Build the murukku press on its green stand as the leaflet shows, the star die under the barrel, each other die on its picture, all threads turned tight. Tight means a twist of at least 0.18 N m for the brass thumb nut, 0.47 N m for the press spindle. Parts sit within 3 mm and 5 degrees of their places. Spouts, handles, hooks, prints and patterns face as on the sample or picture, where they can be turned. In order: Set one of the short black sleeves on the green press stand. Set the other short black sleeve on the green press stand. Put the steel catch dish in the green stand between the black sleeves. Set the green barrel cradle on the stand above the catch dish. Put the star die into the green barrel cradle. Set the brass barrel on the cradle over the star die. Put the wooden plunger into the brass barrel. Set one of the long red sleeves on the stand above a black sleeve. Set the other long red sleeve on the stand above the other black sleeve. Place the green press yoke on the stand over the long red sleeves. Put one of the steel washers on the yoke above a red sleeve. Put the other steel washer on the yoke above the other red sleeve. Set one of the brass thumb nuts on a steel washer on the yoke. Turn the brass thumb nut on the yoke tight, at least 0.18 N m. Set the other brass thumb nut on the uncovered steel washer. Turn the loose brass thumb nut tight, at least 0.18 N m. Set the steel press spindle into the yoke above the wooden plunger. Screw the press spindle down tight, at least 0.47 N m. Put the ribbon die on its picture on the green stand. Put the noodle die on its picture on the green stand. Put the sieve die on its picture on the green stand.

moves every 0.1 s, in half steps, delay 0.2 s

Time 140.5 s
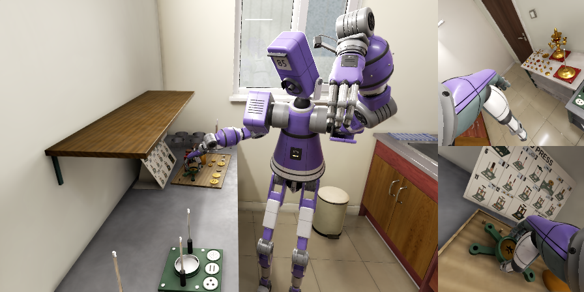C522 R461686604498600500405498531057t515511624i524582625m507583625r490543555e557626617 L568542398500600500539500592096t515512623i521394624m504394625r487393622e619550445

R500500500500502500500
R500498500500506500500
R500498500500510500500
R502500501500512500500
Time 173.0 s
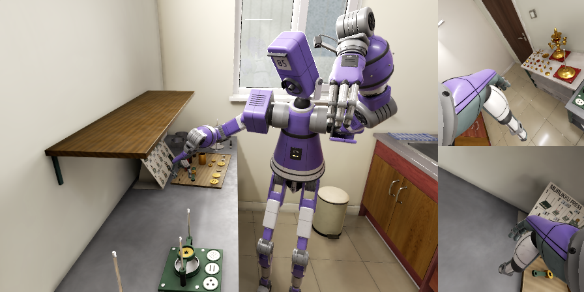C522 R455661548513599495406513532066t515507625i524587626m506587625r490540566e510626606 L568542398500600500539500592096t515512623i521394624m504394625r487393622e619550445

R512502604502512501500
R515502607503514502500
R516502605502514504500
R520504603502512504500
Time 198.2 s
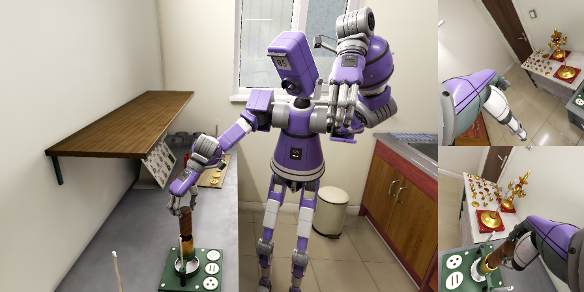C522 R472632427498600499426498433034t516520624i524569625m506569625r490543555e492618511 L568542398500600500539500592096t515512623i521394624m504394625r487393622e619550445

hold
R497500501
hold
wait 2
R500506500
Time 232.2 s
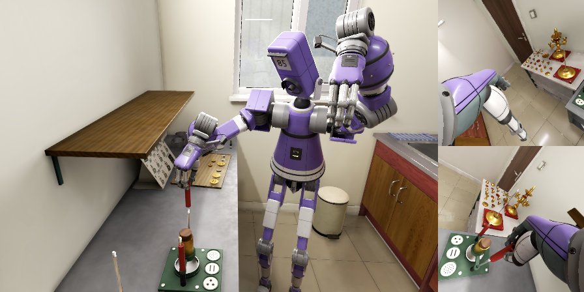C522 R473618445491600502445497416010t515532624i524558625m505557625r490543556e481614526 L568542398500600500539500592096t515512623i521394624m504394625r487393622e619550445

R500514500
R500512500
R500510500
hold
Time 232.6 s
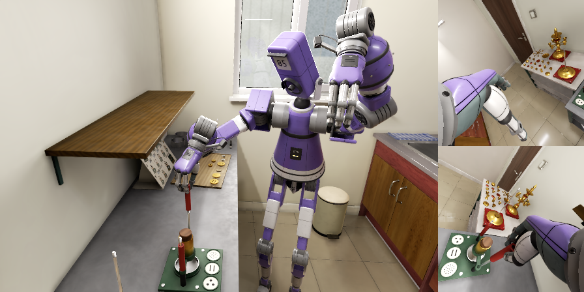C522 R473622445491600502445496416010t515532624i524558625m505557625r490543556e481615527 L568542398500600500539500592096t515512623i521394624m504394625r487393622e619550445

R500502500
hold
hold
R502516501
R502536501t502517495i497490497m501492496
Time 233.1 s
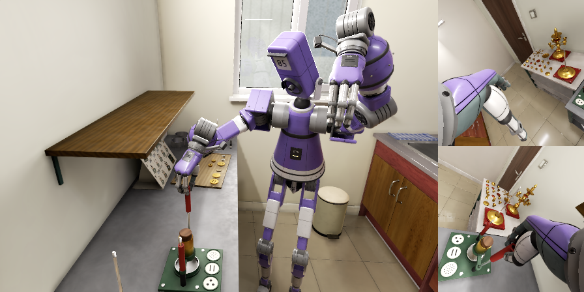C522 R473623445491600502445496416010t515532624i524558625m505557625r490543556e482616527 L568542398500600500539500592096t515512623i521394624m504394625r487393622e619550445

R500552500
R500562500
R500566500t502518494m499493496
R500566500
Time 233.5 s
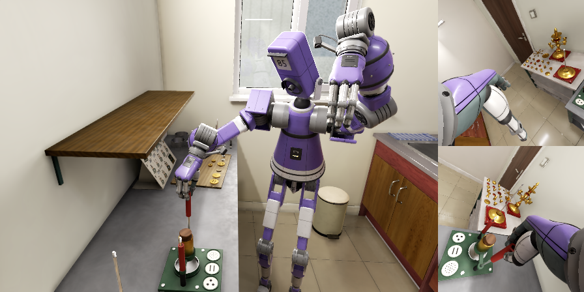C522 R473632445491600502445496416011t515531624i523558626m507557625r490543556e483621531 L568542398500600500539500592096t515512623i521394624m504394625r487393622e619550445

R500566500
R503562499
R503552499
R503538499
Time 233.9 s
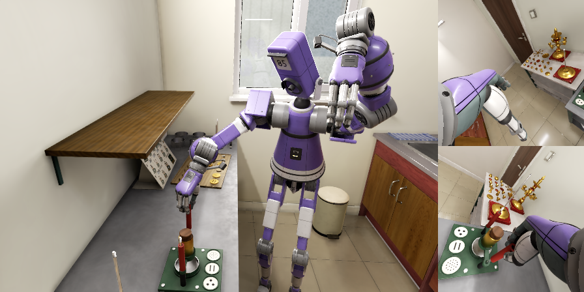C522 R473646445491600502445496416011t515532624i523558626m506557625r490543556e485626535 L568542398500600500539500592096t515512623i521394624m504394625r487393622e619550445

R502522501
R502514501
hold
R501502498
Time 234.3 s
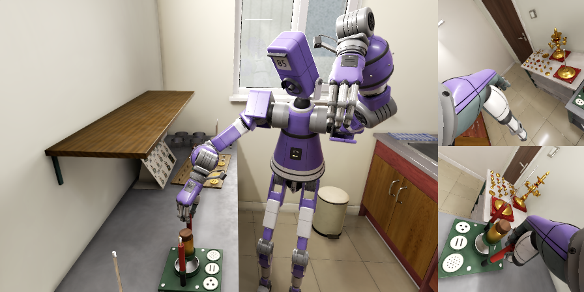C522 R473654445491600501445496416011t515532624i523558626m506558625r490543556e486628537 L568542398500600500539500592096t515512623i521394624m504394625r487393622e619550445

hold
hold
Rt502513496i499492497m500494497
Rt501504499i500497499m500498499
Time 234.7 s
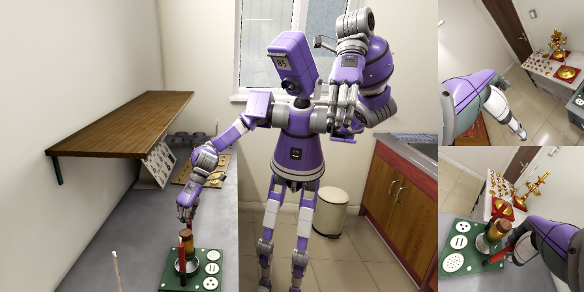C522 R473654445491600502445496416011t515532624i523558626m506558625r490543556e486628537 L568542398500600500539500592096t515512623i521394624m504394625r487393622e619550445

Rt500499500i500501500m500501500
Rt500499500i499502500m500501500
Rt500499500i499502500m500502500
Rt500498500i500502500m500502500
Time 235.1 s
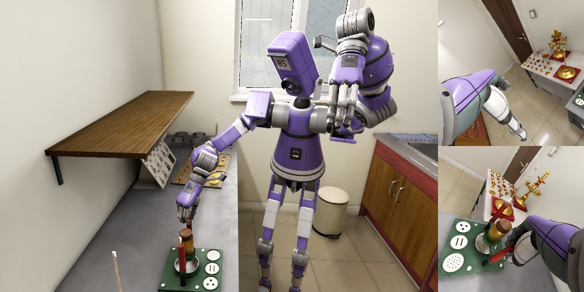C522 R473654445491600502445496416015t514530624i523560626m507559626r490543556e486628537 L568542398500600500539500592096t515512623i521394624m504394625r487393622e619550445

Rt501495500i500507500m500507500r500499501
Rt501490500i500512500m500512500r500499505
Rt501493500i500509500r500497506
Rt500497500m500505500r500498507
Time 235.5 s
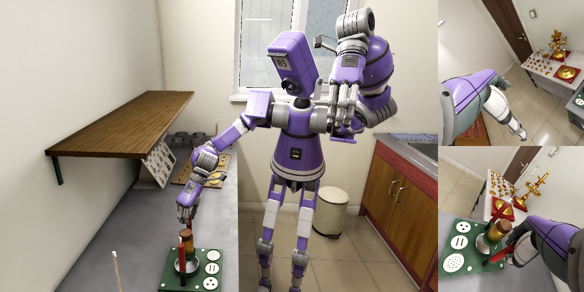C522 R473654445491600502445496416028t515524624i523567626m507567626r490542558e486628537 L568542398500600500539500592096t515512623i521394624m504394625r487393622e619550445

Rr500499505
hold
Ri501500500
Rr500500501
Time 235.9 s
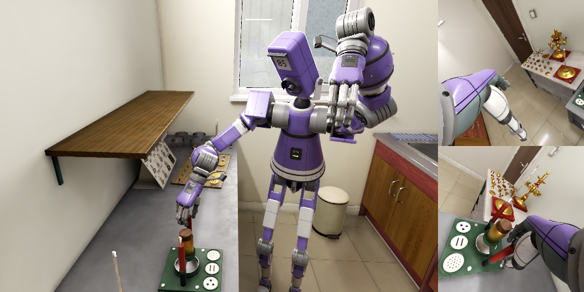C522 R473654445491600502445496416036t515521624i524572626m507572626r490540565e486628537 L568542398500600500539500592096t515512623i521394624m504394625r487393622e619550445

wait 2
R500484500
R500466500
R500448500
R499438504t500498500i500502500m500502500
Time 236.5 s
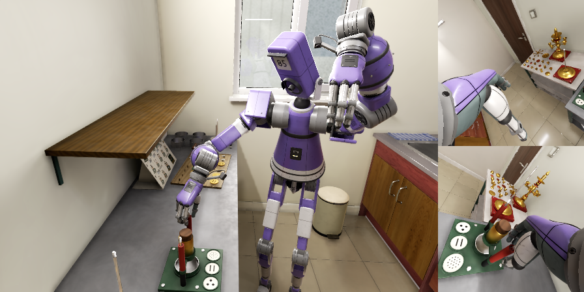C522 R473650445491600501445496416036t515521624i524572626m507572626r490540566e486627536 L568542398500600500539500592096t515512623i521394624m504394625r487393622e619550445

R494440520499502497500t500496500i500505500m500505500
R489450538501506496500t500496500
R482462563499510494500
R479480582497512493500
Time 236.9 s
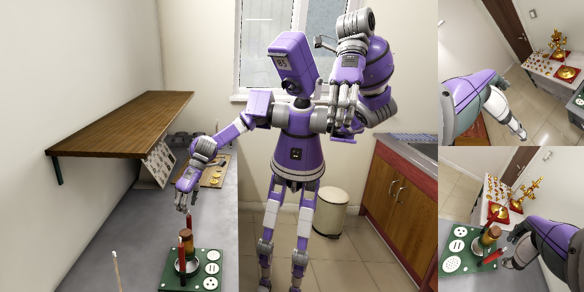C522 R472638449493600501443497418043t515518624i524576626m507576626r490540566e483623537 L568542398500600500539500592096t515512623i521394624m504394625r487393622e619550445

R479500596498514492500e482482599
R482518599500512493500
R482532599500512493500
R485538598499512494500
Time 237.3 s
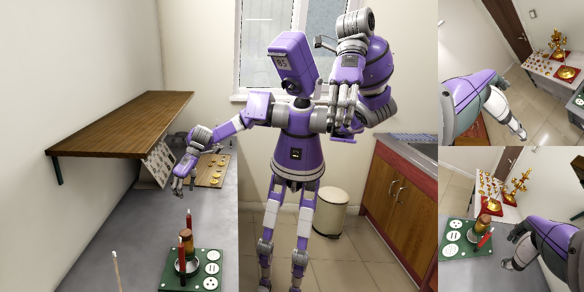C522 R467638472498600500435499424045t515517624i524577626m507577626r490540566e479619557 L568542398500600500539500592096t515512623i521394624m504394625r487393622e619550445

R485538594501510496500e526500602
R485538594502508494500e545524588
R481536596501510496500
R478534601502510497500
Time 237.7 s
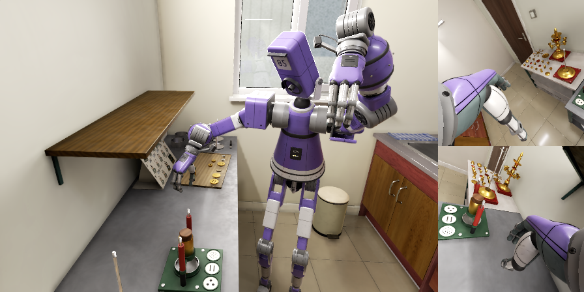C522 R464645490502600499430501428045t515517624i524577626m507577626r490540566e485619580 L568542398500600500539500592096t515512623i521394624m504394625r487393622e619550445

R481534603504510498500
R485532601503510499500
R488534603503510499500
R490532601503510499500
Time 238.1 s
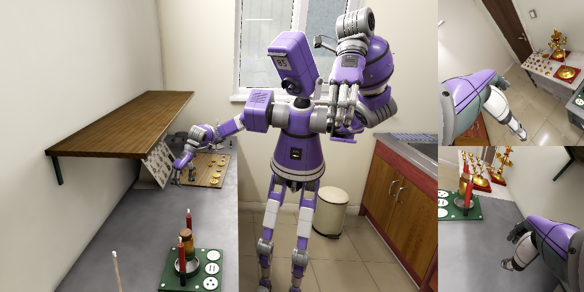C522 R460652512503600499425502434045t515517624i524577626m507577626r490540566e501627596 L568542398500600500539500592096t515512623i521394624m504394625r487393622e619550445

R492530601503510499500
R493528599501510498500
R496528603500512500500
R500526604501514503500
